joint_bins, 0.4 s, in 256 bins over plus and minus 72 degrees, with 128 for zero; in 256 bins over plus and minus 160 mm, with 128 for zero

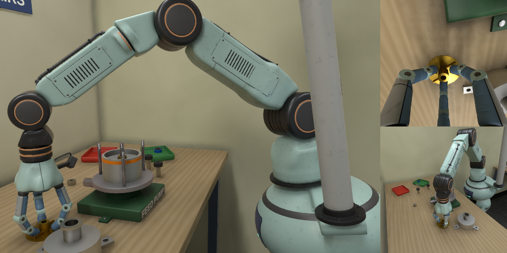R joints -33 40 77 -7 54 -104, 481 321 18, 0 0 -100, -77 63 0, 29, tips 0 -23 146, 19 11 146, -19 11 146. Torso joints 165. Base. Camera 26 799 356, 25 -95 -20, -97 -26 0

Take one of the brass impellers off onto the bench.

128 127 128 128 129 128 53 128 126 129 131 130 129 124 130 129 128 128 128 128
